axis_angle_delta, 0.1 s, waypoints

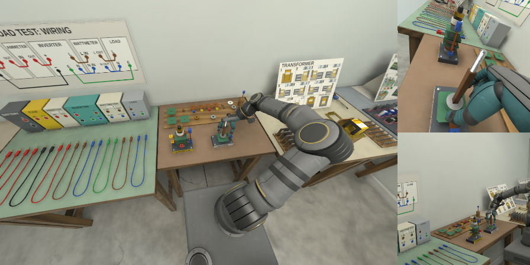R 409 -61 67, -34 20 -92, 52 86 0, 28, tips 13 11 104, 13 67 105, 5 37 63. Base. Head -10 52. Camera 13 145 613, 61 -11 -79, -17 -99 0

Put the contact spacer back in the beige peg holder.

position: -0.1 0.5 -2.0; rotation: 0.16 0.38 -0.91 0.1; gripper: 2.8; thumb: 0.0 0.0 0.0; index: 0.0 0.0 0.0; middle: 0.0 0.0 -0.1
base: 0.0 0.0 0.0
